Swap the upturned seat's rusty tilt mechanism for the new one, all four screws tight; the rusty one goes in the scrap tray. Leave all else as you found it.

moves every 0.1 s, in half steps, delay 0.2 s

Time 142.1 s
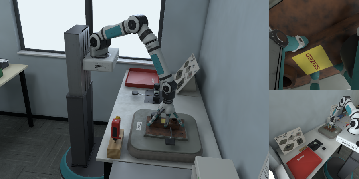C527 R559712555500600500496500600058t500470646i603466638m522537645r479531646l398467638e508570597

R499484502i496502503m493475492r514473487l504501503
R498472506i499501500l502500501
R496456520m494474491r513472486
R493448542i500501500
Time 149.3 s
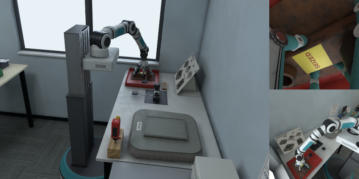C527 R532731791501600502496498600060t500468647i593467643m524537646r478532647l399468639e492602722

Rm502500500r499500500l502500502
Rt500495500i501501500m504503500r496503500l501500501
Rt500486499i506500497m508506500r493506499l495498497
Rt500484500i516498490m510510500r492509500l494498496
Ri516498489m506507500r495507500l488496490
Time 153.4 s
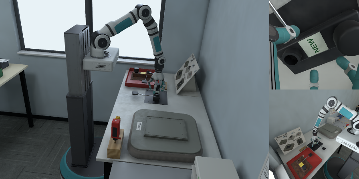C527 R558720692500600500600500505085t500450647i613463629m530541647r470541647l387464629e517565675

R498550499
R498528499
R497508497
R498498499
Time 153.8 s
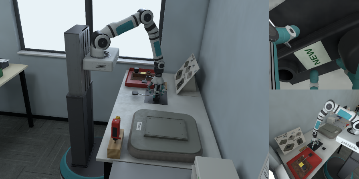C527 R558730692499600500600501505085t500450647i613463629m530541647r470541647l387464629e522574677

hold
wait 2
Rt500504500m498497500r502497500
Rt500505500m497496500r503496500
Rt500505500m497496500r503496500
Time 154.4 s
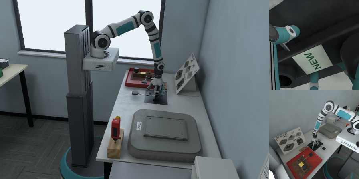C527 R558732692500600500600500505085t500450647i613463629m530541647r470541647l387464629e522575677

Rt500505500m500501500r503496500
Rt500505500m501501500r503496500
Rt500505500r503496500
Rt500505500r503496500
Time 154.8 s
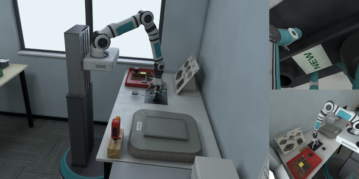C527 R558732692500600500600500505077t500455647i613463629m529540647r473537647l387464629e522575677

Rt500505500r503496500
Rt500505500r503496500
Rt500505500r500501500
Rt500505500r500501500
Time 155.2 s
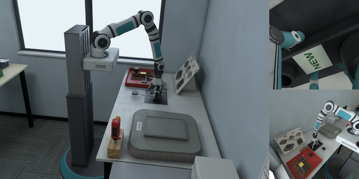C527 R558732692500600500600500505070t500462647i613463629m529541647r476533647l387464629e522575677

Rt500505500
Rt500505500
Rt500505498m497495499r503495498
Rt500517492i495501504m490485496r510485494l504501504
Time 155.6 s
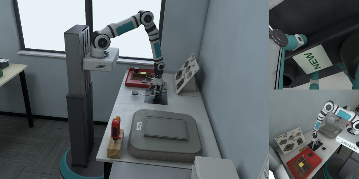C527 R558732692500600500600500505066t500469647i613463629m529541647r476534647l387464629e522575677

Rt500527484i494502505m483476491r516477488l506502505
Rt500531482i494502505m483474490r518475487l506502505
R498496499501500498500t500531481i494502505r517474486l506502505
Ri494502505m490476491r516474487l506502505
Ri494502504m491475491l506502505
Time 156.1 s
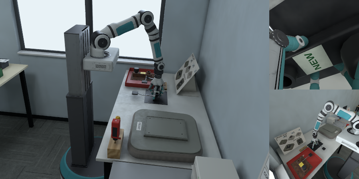C527 R558732692500600500600500504058t500470646i607465634m522538645r479532646l393465634e522575677

Ri494502504r515473487l506502504
Ri494502504m492475491l505502503
Ri493502504l504501502
Ri493502504r514473487l506502503
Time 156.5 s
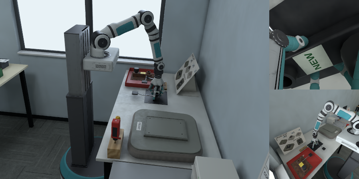C527 R558732692500600500600500504058t500470646i600467639m522537645r479531646l400468639e522575677

R499494502i493502504m493474492l507502504
Ri494502503r514472487
hold
hold
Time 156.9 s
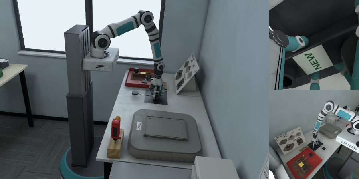C527 R558732692500600500600500504058t500470646i592469644m523537646r479531646l402468640e522575677

R498482499m494473490r513472486l507502504
R498470496
R499452483500494500500r511471486
R499442465500490500500
R499430436500484500500
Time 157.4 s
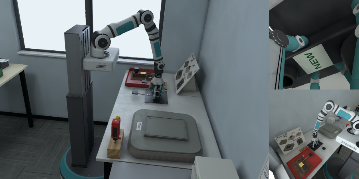C527 R559730692500600500600500504058t500470646i589470645m523537646r480531646l402469641e521573677

R497434411500476500500m494473491
R499444397502472501500
R500456392500468503500
R500462389499466502500m495473491r510471487
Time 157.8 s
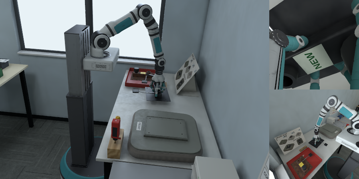C527 R558718680501600500599499517058t500470646i589470645m524537646r479531646l402469641e518562667

R497466390500464500500
R498468388500462500500
R498470388500460500500t499531481m496473491r509470486
R499472387500458500500
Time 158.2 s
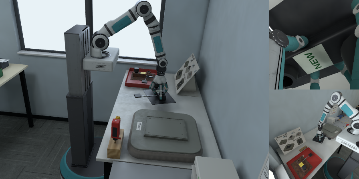C527 R559712657500600501591500540058t500470646i589470645m524537646r479531646l402469641e516556652

R499474387499456502500
R499476387499456502500
R498478388500458500500t499531481m497473491r508470486
R499478387500458500500
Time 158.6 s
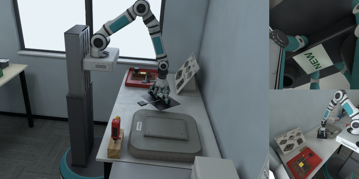C527 R559707633500600501575499567058t500470646i589470645m524537646r479531646l402469641e513553638

R499480387497458500500
R499482387497458500500m498473492r507470487
R499482387499460502500
R499484387500462500500
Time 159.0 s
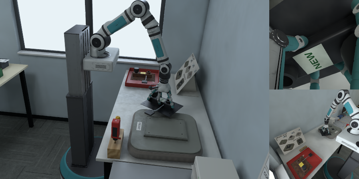C527 R559705609500600501550499587058t500470646i589469645m524537646r479531646l402469641e510553624

R499486387500462500500m499473492
R498490388499466502500
R500490389497468500500
R498496394497472500500
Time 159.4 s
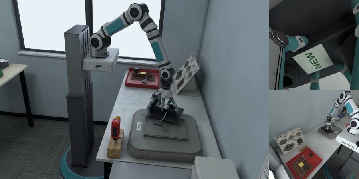C527 R559703584500600502523498597058t500470646i589469645m524537646r479531646l402469641e508557612

R499502399498478499500t499531482m500473492r506470487
R498508425498484499500
R499510455497490500500
R499504483t499531481m501474492r505469487
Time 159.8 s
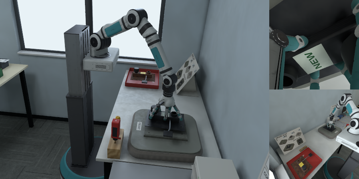C527 R559704561500600502502498600058t500470646i589469645m524537646r479531646l402469641e506564601

hold
hold
hold
hold
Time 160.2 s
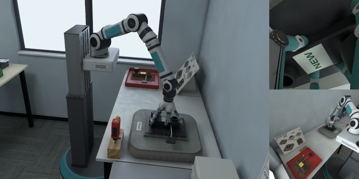C527 R559708555499600501498499600058t500470646i589469645m525536646r479531646l402469641e507568597

hold
R499490504t499531481m502474492r504469487
R499492504
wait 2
Rt499531481m503474492r503469487
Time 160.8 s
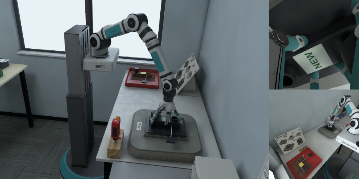C527 R559708555500600501498499600058t500470646i589469645m525536646r479531646l402469641e507568597

hold
R497490503
R497494503
R499496504499498502500t499531481m504474492
R499496504
R499496504
R497496503t499531481m505474492r502468487
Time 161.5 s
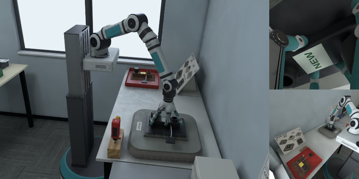C527 R559708555499600501497499600058t500470646i589469645m525536646r479531646l402469641e507569597

R497496503
R499496502
R499496502
R499498502
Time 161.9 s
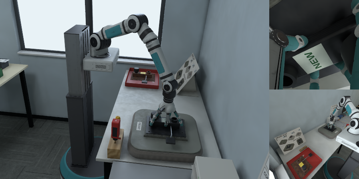C527 R559710555499600501497499600058t500470646i589469645m525536646r479531646l402469641e508569597

hold
Rt499532481m506474492r501468487
hold
hold
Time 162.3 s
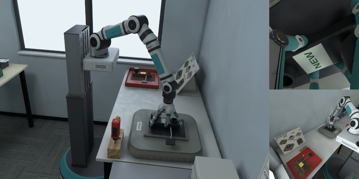C527 R559711555499600501497499600058t500469646i589469645m525536646r479530646l402469641e508570597

R499498502t499523488i501502500m504478495r500476492l505501503
Rt499510498i507500497m508491501r497487499l500499500
Rt500478506i509499495m518514504r483515505l494498496
Rt500454505i514497492m526531501r471536502l487495490
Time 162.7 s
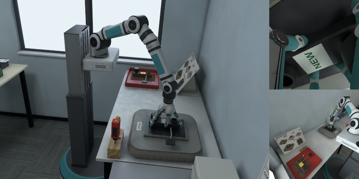C527 R559711555499600500497499600059t500469646i590469644m525536647r479531647l402469641e508571597

Rt500451501i510498494m518528500r474539499
Rt500466496i512497491m510521497r486526496l491497492
Rt500481495i510497492m506512497r493513496
Ri508498493
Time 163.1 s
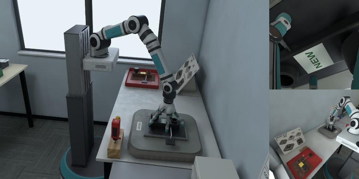C527 R559711555499600500497500600141t500424651i603466637m548563650r452564650l390464632e508571597

Rt500493497r497504498
Rt500504499m500500499r500500499
R497490503t500510499m497496499r502497499l499500500
R497480503t500513500m495494500r505494500
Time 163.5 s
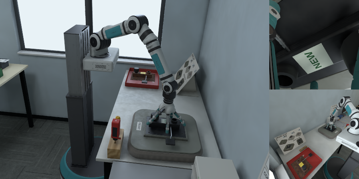C527 R559711555499600500497500600158t500410647i610464631m553572647r448572647l388464629e508571597

R499460502t500510500m494493500r506492500
R499444502t500507500m494492500r506492500
R499438502t500505500m494491500r506491500
R497440503500502500500t500504500m494491500r506491500
